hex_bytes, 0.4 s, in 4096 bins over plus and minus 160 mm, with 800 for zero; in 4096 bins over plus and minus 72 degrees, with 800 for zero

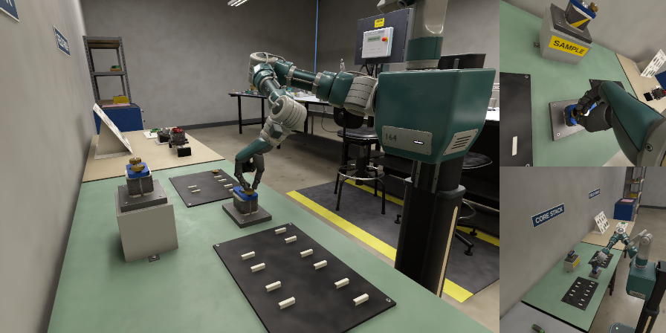R -7 289 731, 2 100 1, -98 1 22, 6, tips 15 36 125, 24 58 126, 6 57 125, -10 40 66, -21 39 59. Base. Camera 390, -1 31 95, 100 3 0

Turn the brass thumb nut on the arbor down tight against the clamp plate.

7E77FF7F67FB7FB33EF078008008007FF7F47F3800800800800800800800800800800800800
